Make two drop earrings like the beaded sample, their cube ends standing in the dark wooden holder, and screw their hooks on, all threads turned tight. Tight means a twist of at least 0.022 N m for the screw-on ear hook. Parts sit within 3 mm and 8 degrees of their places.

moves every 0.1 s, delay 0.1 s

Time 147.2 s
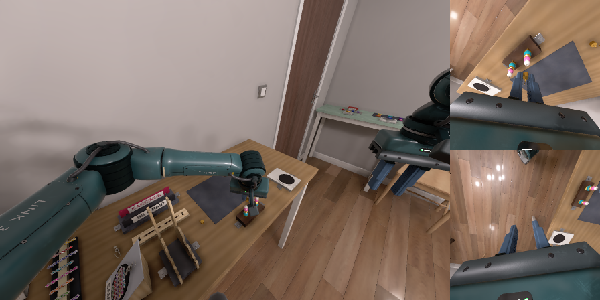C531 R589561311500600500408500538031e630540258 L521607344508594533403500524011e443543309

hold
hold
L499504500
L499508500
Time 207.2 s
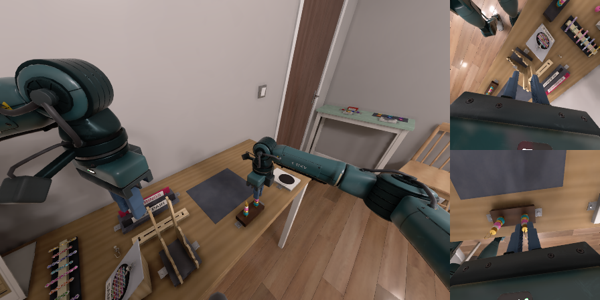C531 R532613353500600500569500572011e588560304 L456561298500600500410500543025e385524282

R500500500500532500500
R500500500500544500500
R500500500500550500500
R500500500500552500500
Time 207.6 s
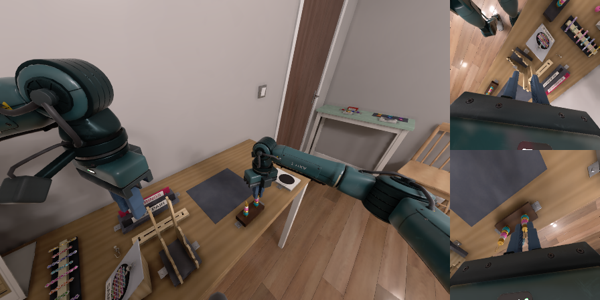C531 R532613353500600500596500527011e588561304 L456561298500600500410500543025e385524282

R500500500501553500500
R500500500501552500500
R500500500500552500500
R500500500500553500500
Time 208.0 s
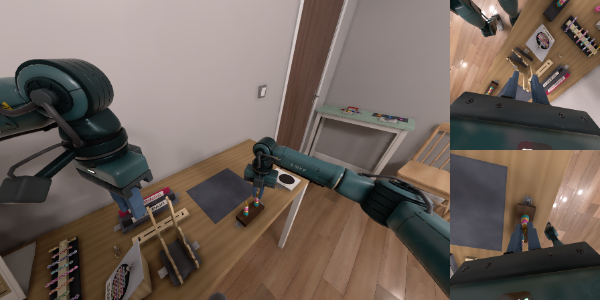C531 R532613353500600500587500451011e588563303 L456561298500600500410500543025e385524282

R500501500500553500500
R500501500500552501500
R500500500500552501500
R500500499500552500500
